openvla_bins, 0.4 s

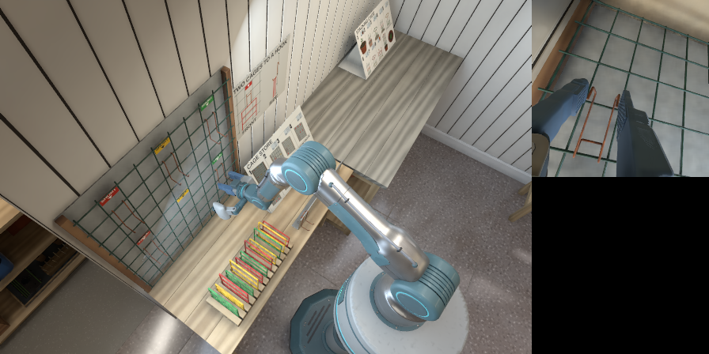R -175 35 1390, -68 -14 72, -57 71 -41, 50. Base. Camera 1467, 2 -50 -87

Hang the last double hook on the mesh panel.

145 139 122 128 128 128 141 128 128 128
